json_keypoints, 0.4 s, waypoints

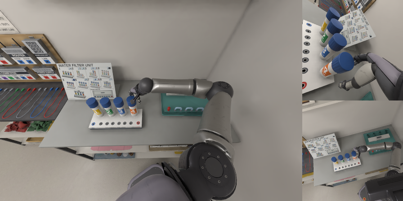R 509 -162 207, 0 1 -100, 99 17 1, 66, tips 13 2 105, 20 83 104, 5 77 105, -8 34 54. Base. Head -31 52. Camera 118 -39 697, 53 -32 -79, -51 -86 0
{"arm": {"points": [508.9, -163.4, 327.4, 467.2, -169.1, 207.1, 551.7, -154.4, 207.7], "thumb": [12.8, 1.5, 104.6], "index": [20.2, 83.0, 104.5], "middle": [5.5, 76.8, 105.4], "ring": [-8.1, 33.8, 54.5]}, "base": [0.0, 0.0, 0.000], "head": [-0.538, 0.901]}

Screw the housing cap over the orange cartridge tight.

{"arm": {"points": [453.1, -151.9, 327.2, 416.2, -165.3, 206.6, 492.1, -135.2, 207.7], "thumb": [12.8, 1.7, 104.5], "index": [19.6, 74.2, 105.4], "middle": [5.4, 77.2, 105.4], "ring": [-8.1, 33.7, 54.8]}, "base": [0.0, -0.2, 0.000]}
